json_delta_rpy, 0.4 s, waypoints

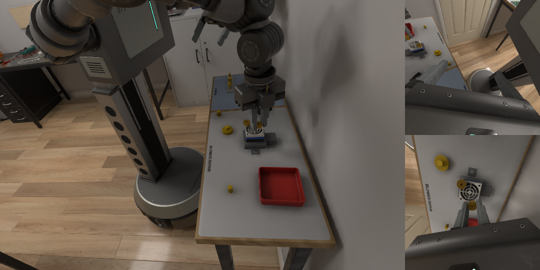R 587 -171 86, 1 0 -100, 74 67 1, 18. L 343 72 217, -22 -76 -61, -96 29 -2, 110. Base. Camera 693 -612 461, -41 63 -66, 89 43 -15

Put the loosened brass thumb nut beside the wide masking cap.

{"right": {"position": {"x": -44.5, "y": -9.4, "z": 2.0}, "rotation": {"roll": 0.0, "pitch": -0.1, "yaw": -47.7}, "grip": 0.00}, "left": {"position": {"x": 0.1, "y": -0.8, "z": 0.0}}, "base": {"forward": 0.2, "left": 0.0, "turn_left": 0.0}}
